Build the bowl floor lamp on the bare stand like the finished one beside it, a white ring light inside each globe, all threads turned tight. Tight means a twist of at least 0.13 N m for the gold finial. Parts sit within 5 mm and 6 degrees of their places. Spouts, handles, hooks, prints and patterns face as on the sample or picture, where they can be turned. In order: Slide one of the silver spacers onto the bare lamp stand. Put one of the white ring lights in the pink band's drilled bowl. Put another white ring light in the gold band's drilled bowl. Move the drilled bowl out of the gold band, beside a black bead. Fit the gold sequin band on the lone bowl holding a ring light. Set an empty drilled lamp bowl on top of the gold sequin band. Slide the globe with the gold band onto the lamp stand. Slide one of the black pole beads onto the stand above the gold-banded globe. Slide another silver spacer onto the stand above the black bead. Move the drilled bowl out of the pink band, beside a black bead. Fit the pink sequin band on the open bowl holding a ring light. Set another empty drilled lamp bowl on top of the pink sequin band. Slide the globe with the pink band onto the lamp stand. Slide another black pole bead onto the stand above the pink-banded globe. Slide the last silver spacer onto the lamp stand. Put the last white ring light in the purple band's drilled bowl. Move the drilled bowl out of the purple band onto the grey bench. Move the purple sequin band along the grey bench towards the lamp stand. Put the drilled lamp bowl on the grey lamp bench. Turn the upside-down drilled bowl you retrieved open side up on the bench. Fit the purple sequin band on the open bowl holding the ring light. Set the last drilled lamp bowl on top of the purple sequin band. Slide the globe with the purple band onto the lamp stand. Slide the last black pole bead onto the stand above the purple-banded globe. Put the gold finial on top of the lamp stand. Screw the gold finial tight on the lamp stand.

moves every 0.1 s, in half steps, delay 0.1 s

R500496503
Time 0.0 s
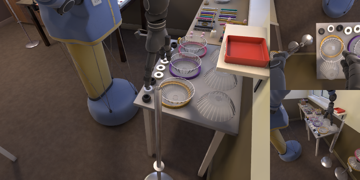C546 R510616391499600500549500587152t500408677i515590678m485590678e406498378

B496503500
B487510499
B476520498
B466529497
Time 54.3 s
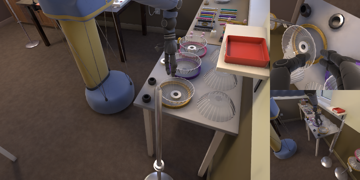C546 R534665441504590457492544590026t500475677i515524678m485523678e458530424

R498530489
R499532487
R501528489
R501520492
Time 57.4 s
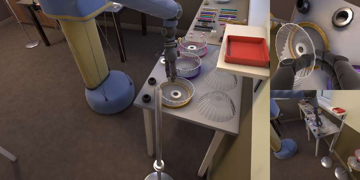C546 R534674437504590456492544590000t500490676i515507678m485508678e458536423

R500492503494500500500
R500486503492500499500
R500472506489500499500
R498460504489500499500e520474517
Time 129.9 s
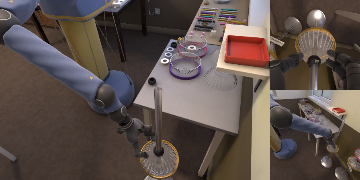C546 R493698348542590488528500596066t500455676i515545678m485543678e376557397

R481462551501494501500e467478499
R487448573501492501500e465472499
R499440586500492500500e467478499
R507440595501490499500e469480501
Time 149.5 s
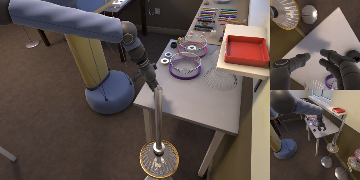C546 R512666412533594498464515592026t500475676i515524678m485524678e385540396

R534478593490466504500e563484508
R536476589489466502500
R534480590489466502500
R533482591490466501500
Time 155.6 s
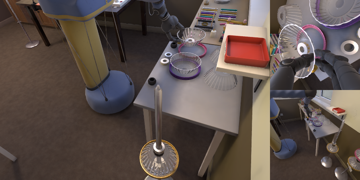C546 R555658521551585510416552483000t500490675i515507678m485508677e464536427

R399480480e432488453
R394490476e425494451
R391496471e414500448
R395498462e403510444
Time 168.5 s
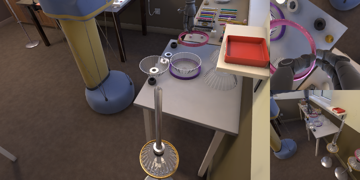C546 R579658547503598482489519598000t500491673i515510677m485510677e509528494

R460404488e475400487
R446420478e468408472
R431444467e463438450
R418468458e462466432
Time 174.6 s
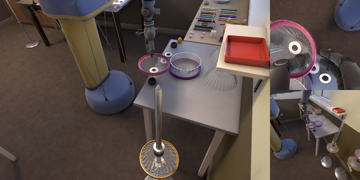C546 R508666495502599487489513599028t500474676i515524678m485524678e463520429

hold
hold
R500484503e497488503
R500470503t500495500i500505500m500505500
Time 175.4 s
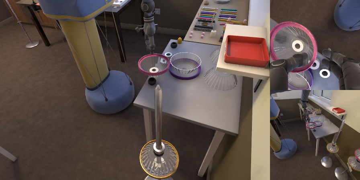C546 R508659496502599487489513599044t500466676i515532678m485533678e462514429

R558466508502502496500e509480513
R580472509502502496500
R597482510502504496500
R607488510503504492500
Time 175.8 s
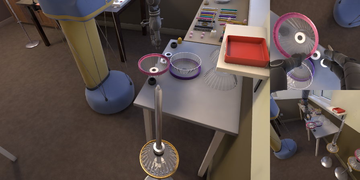C546 R520652497504599488491512599050t500463676i515535678m485536678e464509432

R611492511505504490500e532516525
R611492511505504490500e535514528
R613494513504506489500e536518529
R610494513504506489500e534518529
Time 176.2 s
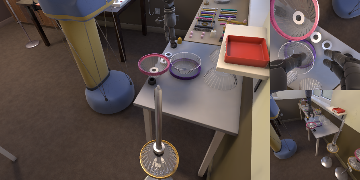C546 R543650499508599491494510599050t500463676i515535678m485536678e471511439

R610494513505504488500e534524529
R613492513504504486500e535526531
R611494511504504486500e536522535
R611494511505504488500
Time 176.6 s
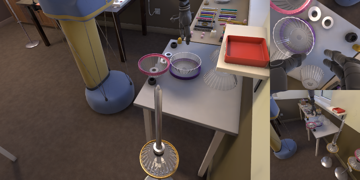C546 R567649501515599494499507600050t500463676i515535678m485536678e479515446

R611492511504506489500
R611492511502506487500
R613492513502504487500
R611494511502504487500e543530555
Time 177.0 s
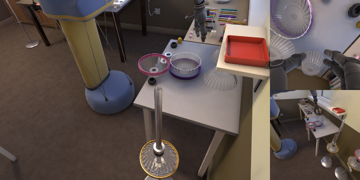C546 R592648503522598496503503600050t500463676i515535678m485536678e488519455

R610498510502504490500e546532564
R607502510502502490500e547538568
R591514510501502492500
R573522507501502492500
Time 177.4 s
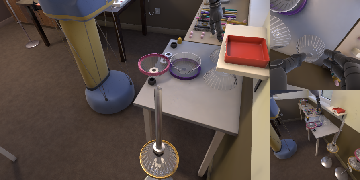C546 R616649505527596498505500600050t500463676i515535678m485536678e497525468

R546524504
R525522502
R510510502
hold
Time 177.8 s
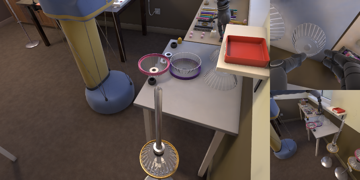C546 R627654506530595498506500600050t500463676i515535678m485536678e503533477

hold
hold
R503512503
R508528503
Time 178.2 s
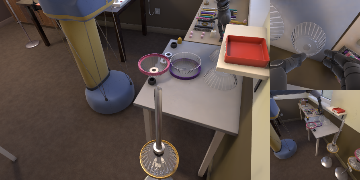C546 R628654506530595498506500600050t500463676i515535678m485536678e503533477

R513546502
R514552501
R511550504
R505536503
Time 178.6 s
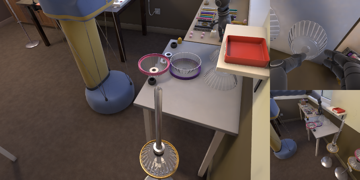C546 R630663506530595498506500600050t500463676i515535678m485536678e505540481

R500526503
R500522503e506522519
R500518503
R496514504499500501500
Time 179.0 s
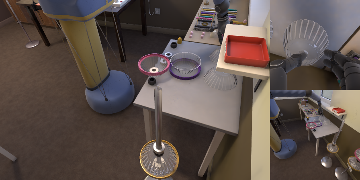C546 R631670506530595498506500600050t500463676i515535678m485536678e506545484

R480510504501500507500
R463504503503500516500
R448500501509500522500
R438500502514498528500
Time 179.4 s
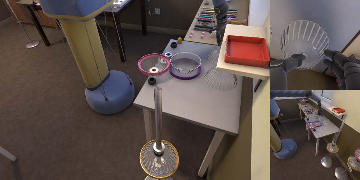C546 R627673506525597499506499600049t500463676i515535678m485536678e506546485

R436498500515498529500
R442498501513500526500
R457498500509500519500
R474498501506500513500
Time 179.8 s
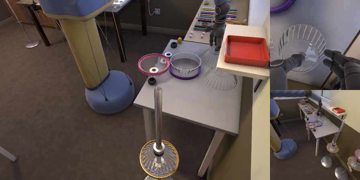C546 R614673506507599508506491599050t500463676i515535678m485536678e506546484

R487498501t500499500
hold
Rt500499501
Ri500496500m500496500
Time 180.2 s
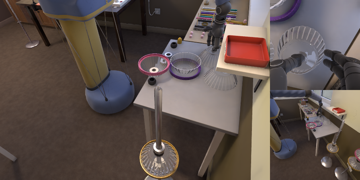C546 R611673506501599511506489599050t500463676i515535678m485536678e506546485

hold
Ri500496500m500495500
Rt500500499i500496500m500496500
Ri500496500m500496500
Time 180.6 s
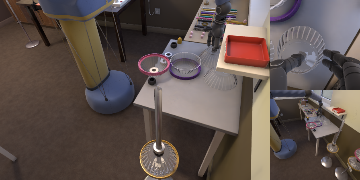C546 R611673506501599511507489599047t500462677i515532678m485532678e507547486

Ri500496500m500496500
Ri500496500m500496500
Ri500496500m500496500
Ri500496500m500496500
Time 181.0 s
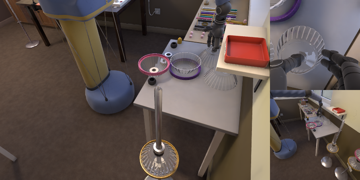C546 R611673506501599511507489599043t500462676i515527678m485527678e507547486

Ri500496500m500496500
Ri500496500m500496500
Ri500496500m500496500
Ri500496500m500496500
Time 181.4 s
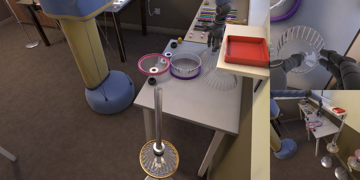C546 R611673506501599511507489599038t500462676i515523678m485523678e507547486

Ri500496500m500496500
Ri500496500m500501500
Rt500502500i500499500m500499500
Rt500506499i500499499m500498499
Rt500509498i500496498m500495498
Rm500495498
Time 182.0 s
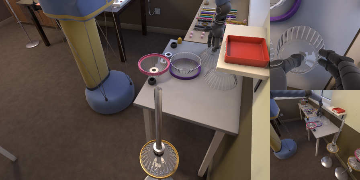C546 R611673506501599511507489599036t500462676i515520678m485520678e506547485

Rt500507499i500494498m500494498
Rt500504500i500496499m500496499
hold
hold
R498488504
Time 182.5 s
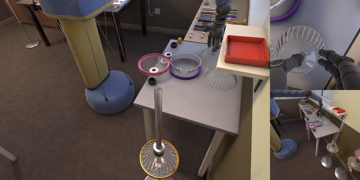C546 R611673506501599511507488599034t500464676i515519678m485520678e506547485

R498476504
R497458503
R497444503
R501430504
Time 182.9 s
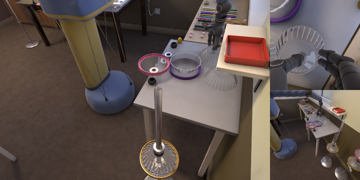C546 R611668506501599511507489599033t500464676i515519678m485520678e506544484

R502424506e503458513
R493426504501500501500t500505499i500495499m500495499e498454494
R475432498t500506498i500495498
R446440487t500507498i500494498
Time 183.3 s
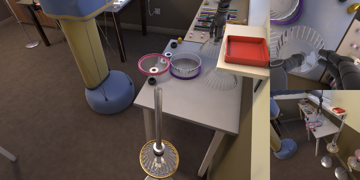C546 R611654507501599511507489599033t500464676i515519678m485520678e505533482

R422446478m500494498
R403456471503500500500t500507499i500494498
R396466469504500502500
R391478468e431480406
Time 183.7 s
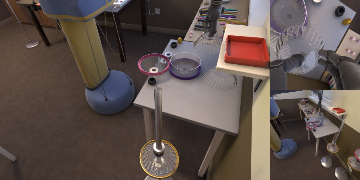C546 R597643502502599512507488599032t500464676i515519678m485519678e494523463

R396484469504498502500e430482415
R394490468e426490416
R391494468503500503500e424498420
R390498466503500503500e424500426
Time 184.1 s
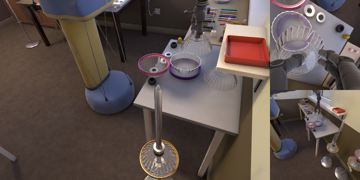C546 R574639495502599514506486599032t500465676i515519678m485519678e477518442

R393502466504500502500e418498428
R393506466
R393510466t500505499
R394512468503500503500t500506499
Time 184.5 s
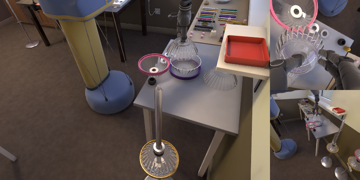C546 R551639487502599516507484599032t500465676i515519678m485519678e459517426

R394514468t500507499
R401512470e421508453
R412512473e426506459
R439508482t500506498e451506474
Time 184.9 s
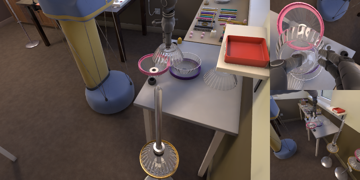C546 R529642480502599517507483598032t500465676i515519678m485519678e440519414

R461506492t500505499m500495499
R483500499i500495499
Rt500504500
Rt500504499
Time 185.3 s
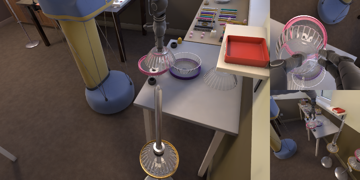C546 R520644477501599517507483598032t500464676i515519678m485519678e433519410

hold
R499496501
hold
hold
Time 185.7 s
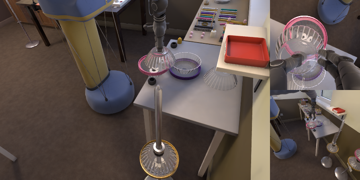C546 R520644477501599517507483598032t500464676i515518678m485519678e433519410

R500496503
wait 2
R495498507497500500500
R488498511494500500500
R478502520487500501500
R471504528482500500500
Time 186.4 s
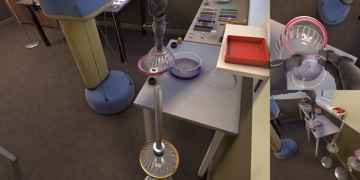C546 R519644477501599515507485599032t500464676i515518678m485519678e433519410

R471504531480500502500
R471506528482500500500e533486519
R479514521487500501500
R487520512491500502500
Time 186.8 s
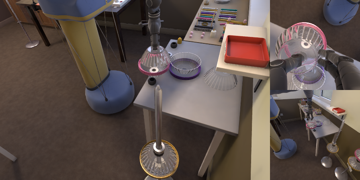C546 R513646482501600502507498600032t500464676i515518678m485519678e440516414

R493524507
R498520504
R500512506
R501502510
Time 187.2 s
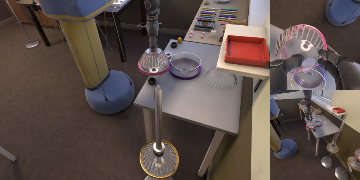C546 R511651484500600499507501600032t500464676i515518678m485519678e443518416

R499498511
R499498511501500499500
R499498508
R500498506503500500500
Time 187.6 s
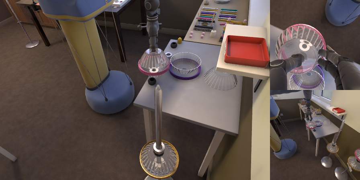C546 R511651485500600499507501600032t500464676i515518678m485519678e444519416

R500498503504500499500
R500500500504500499500
R499500499507500499500
R499500499508500501500
